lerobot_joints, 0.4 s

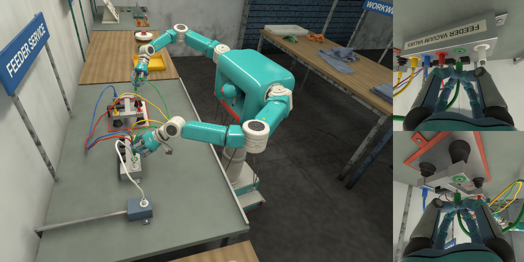R joints 85 79 -84 95 -56 36 103, 583 -280 139, 47 57 -67, -25 82 52, 0, tips 0 -4 118, 5 0 118, 0 9 121, -11 0 122. L joints 81 55 -74 79 -103 39 155, 693 209 110, 66 -35 -66, -7 85 -53, 0, tips 0 4 117, 5 0 117, 0 -10 121, -11 0 121. Torso joints 385. Base. Camera 778 909 782, -35 -69 -63, -91 40 7
{"right_j1.pos": 85.0, "right_j2.pos": 79.3, "right_j3.pos": -84.1, "right_j4.pos": 95.2, "right_j5.pos": -56.0, "right_j6.pos": 35.7, "right_j7.pos": 102.9, "right_grip.pos": 0, "right_thumb_x.pos": 0.0, "right_thumb_y.pos": -4.3, "right_thumb_z.pos": 117.6, "right_index_x.pos": 5.3, "right_index_y.pos": 0.0, "right_index_z.pos": 118.4, "right_middle_x.pos": 0.0, "right_middle_y.pos": 9.4, "right_middle_z.pos": 121.4, "right_ring_x.pos": -10.9, "right_ring_y.pos": 0.0, "right_ring_z.pos": 121.5, "left_j1.pos": 81.0, "left_j2.pos": 54.9, "left_j3.pos": -74.1, "left_j4.pos": 79.1, "left_j5.pos": -103.1, "left_j6.pos": 38.5, "left_j7.pos": 155.0, "left_grip.pos": 0, "left_thumb_x.pos": 0.0, "left_thumb_y.pos": 4.0, "left_thumb_z.pos": 116.7, "left_index_x.pos": 5.1, "left_index_y.pos": 0.0, "left_index_z.pos": 116.9, "left_middle_x.pos": 0.0, "left_middle_y.pos": -9.5, "left_middle_z.pos": 120.9, "left_ring_x.pos": -11.0, "left_ring_y.pos": 0.0, "left_ring_z.pos": 120.9, "t1.pos": 384.8, "forward.pos": 0.0, "left.pos": 0.0, "turn_left.pos": 0.0}

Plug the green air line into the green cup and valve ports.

{"right_j1.pos": 84.6, "right_j2.pos": 79.2, "right_j3.pos": -83.8, "right_j4.pos": 94.9, "right_j5.pos": -55.2, "right_j6.pos": 36.2, "right_j7.pos": 102.5, "right_grip.pos": 0, "right_thumb_x.pos": 0.0, "right_thumb_y.pos": 9.5, "right_thumb_z.pos": 106.7, "right_index_x.pos": -20.6, "right_index_y.pos": 0.0, "right_index_z.pos": 97.1, "right_middle_x.pos": 0.0, "right_middle_y.pos": -21.3, "right_middle_z.pos": 94.3, "right_ring_x.pos": 22.1, "right_ring_y.pos": 0.0, "right_ring_z.pos": 94.4, "left_j1.pos": 80.7, "left_j2.pos": 54.5, "left_j3.pos": -73.8, "left_j4.pos": 78.3, "left_j5.pos": -101.9, "left_j6.pos": 38.5, "left_j7.pos": 154.0, "left_grip.pos": 0, "left_thumb_x.pos": 0.0, "left_thumb_y.pos": -13.9, "left_thumb_z.pos": 101.5, "left_index_x.pos": -24.8, "left_index_y.pos": 0.0, "left_index_z.pos": 89.6, "left_middle_x.pos": 0.0, "left_middle_y.pos": 25.3, "left_middle_z.pos": 85.6, "left_ring_x.pos": 26.0, "left_ring_y.pos": 0.0, "left_ring_z.pos": 84.7, "t1.pos": 384.8, "forward.pos": 0.2, "left.pos": 0.0, "turn_left.pos": 0.0}
